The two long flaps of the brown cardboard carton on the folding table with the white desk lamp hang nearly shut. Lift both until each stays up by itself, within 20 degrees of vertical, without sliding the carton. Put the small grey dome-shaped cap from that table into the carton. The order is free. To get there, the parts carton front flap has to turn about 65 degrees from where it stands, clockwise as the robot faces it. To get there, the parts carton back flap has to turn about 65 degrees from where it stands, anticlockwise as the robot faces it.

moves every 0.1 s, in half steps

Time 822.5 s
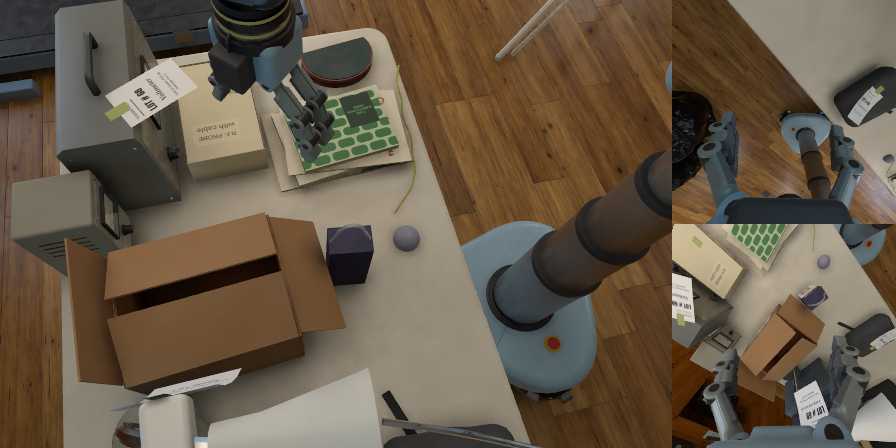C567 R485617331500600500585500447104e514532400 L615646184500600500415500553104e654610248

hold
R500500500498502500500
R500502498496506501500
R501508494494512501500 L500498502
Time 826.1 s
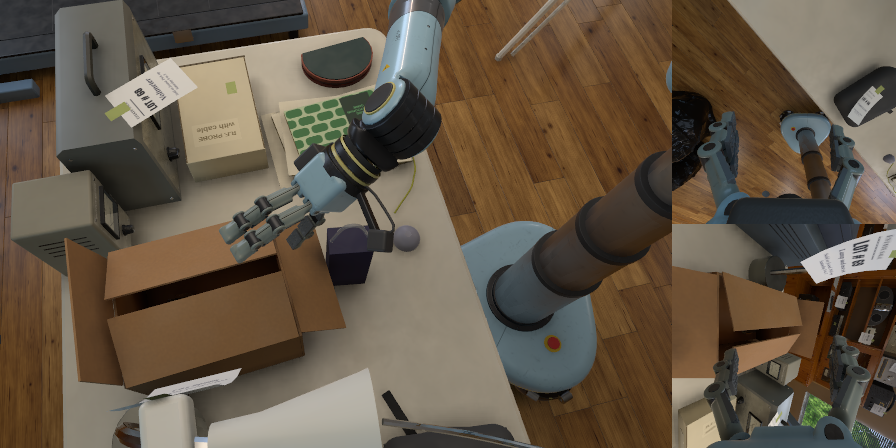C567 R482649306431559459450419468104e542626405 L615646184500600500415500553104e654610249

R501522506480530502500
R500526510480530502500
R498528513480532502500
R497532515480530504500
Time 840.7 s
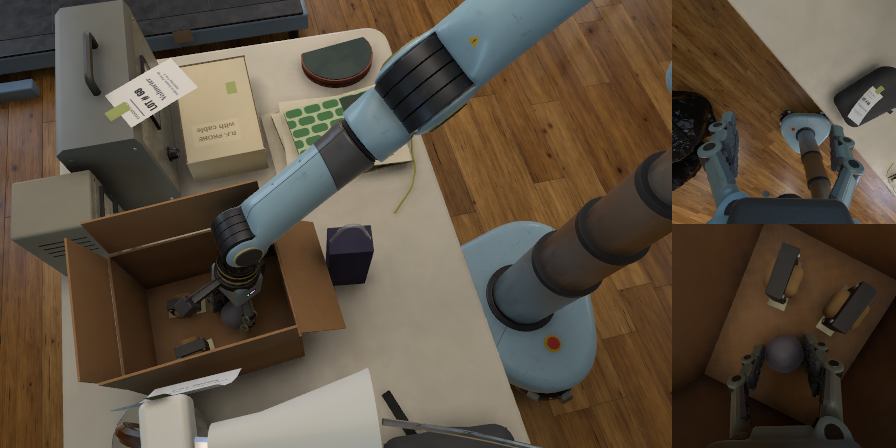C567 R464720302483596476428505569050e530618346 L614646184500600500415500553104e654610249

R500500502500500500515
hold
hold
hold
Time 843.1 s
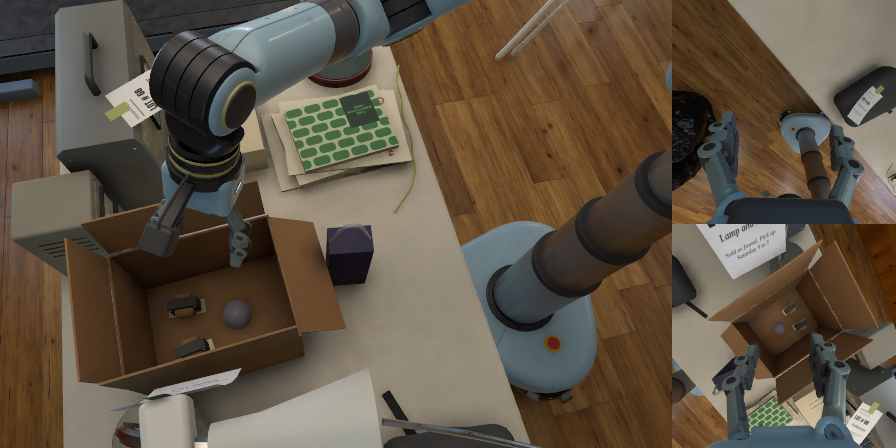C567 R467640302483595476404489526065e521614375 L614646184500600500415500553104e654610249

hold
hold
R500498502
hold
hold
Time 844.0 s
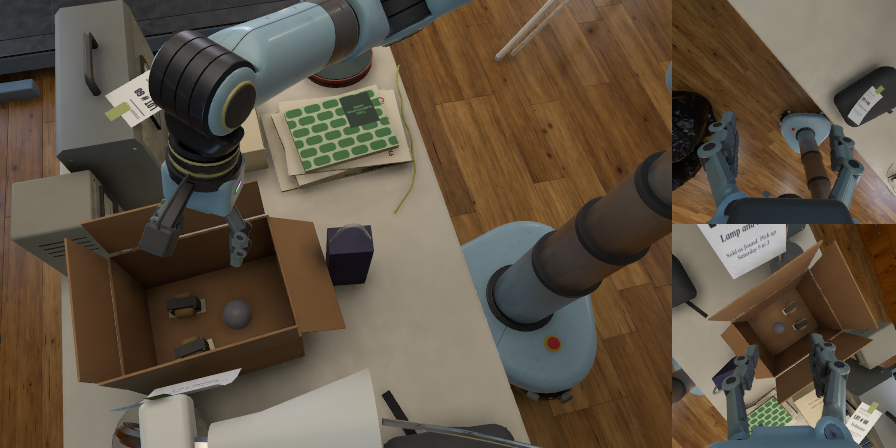C567 R467640302483596476404489526065e520613375 L614646184500600500415500553104e654610249

hold
hold
hold
hold
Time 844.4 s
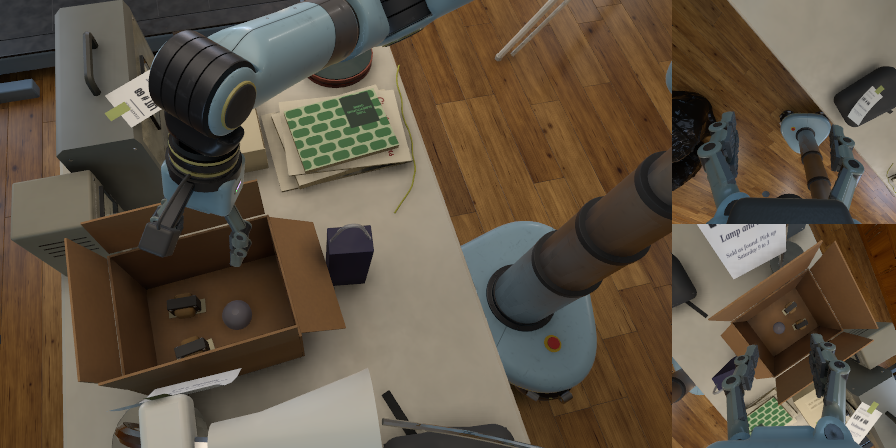C567 R467640302483596476404489526065e520613375 L614646184500600500415500553104e654610249

done
